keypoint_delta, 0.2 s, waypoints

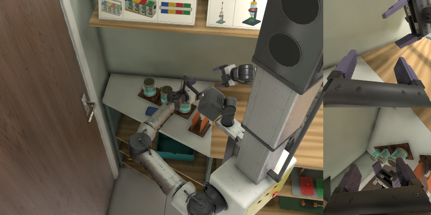R 254 1318 1200, -61 64 46, 31 73 -61, 78. L 157 1361 1176, 79 8 61, 61 0 -79, 84. Base. Camera 1540, -2 79 61, 100 3 0

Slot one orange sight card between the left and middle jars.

R499500499 L498500499501500501500500501 B500500480
